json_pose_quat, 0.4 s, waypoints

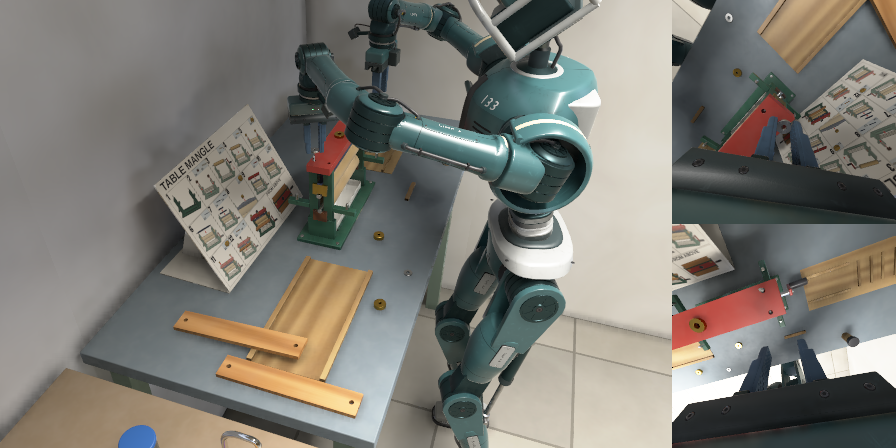R 335 -290 306, 1 0 -100, -34 -94 0, 37. L 479 -29 282, 1 0 -100, 97 26 1, 20. Base. Camera 350 1136 952, 5 -79 -61, -100 -7 0
{"right": {"position": [0.335, -0.290, 0.306], "rotation": [0.000, -0.985, 0.172, -0.003], "gripper": 0.037}, "left": {"position": [0.479, -0.029, 0.282], "rotation": [0.003, 0.610, 0.792, 0.002], "gripper": 0.020}, "base": [0.000, 0.000, 0.000]}

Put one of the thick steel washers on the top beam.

{"right": {"position": [0.334, -0.289, 0.306], "rotation": [0.000, -0.984, 0.176, -0.003]}, "left": {"position": [0.484, -0.047, 0.262], "gripper": 0.009}, "base": [-0.001, 0.000, 0.000]}
